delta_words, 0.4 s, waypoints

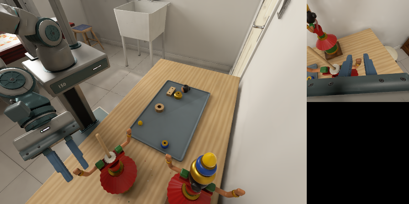R -181 333 117, 56 59 -58, -72 1 -69, 26. Base. Camera 596, -2 72 70, 100 2 0

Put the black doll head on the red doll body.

R left 12 up 8 away 21 ccw 1 B500500500
